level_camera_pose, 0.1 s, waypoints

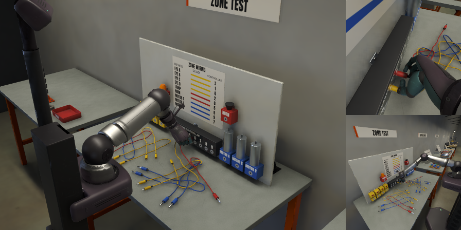R 55 1026 1725, 23 86 46, 60 25 -76, 14, tips 15 26 105, 17 65 108, 6 45 64, -10 42 57, -23 41 52. Base. Camera 1077, -1 45 89, 100 2 0
R514756681523586546560525424014t500500500i500500500m500500500r500500500l500500500 B500500500

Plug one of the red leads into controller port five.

R512753678524586546560524424018t500497500i500502500m500499505r500499504l501498503 B500501500
